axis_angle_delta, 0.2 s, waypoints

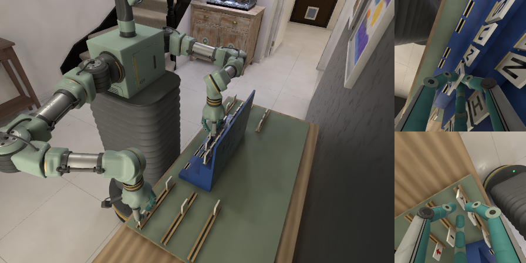R 388 -437 94, 5 1 -100, -50 87 -2, 20, tips 0 -18 147, 16 9 147, -16 9 147. L 447 -25 157, 5 0 -100, 50 86 3, 2, tips 0 8 146, 11 -7 146, -6 -2 145. Base. Camera 704 -700 804, -33 67 -67, 88 48 4

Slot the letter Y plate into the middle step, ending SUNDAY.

right position: -0.1 -0.4 -0.7; rotation: -0.90 -0.15 -0.40 0.2; thumb: 0.0 0.0 0.0; index: 0.1 0.0 0.0; middle: 0.0 0.0 -0.1
left position: 0.0 0.0 0.0; rotation: -0.62 -0.76 0.18 0.1; gripper: 0.0; thumb: 0.0 -1.2 -0.7; index: -1.7 1.1 -1.1; middle: 1.5 0.6 -0.9
base: 0.0 0.0 0.0
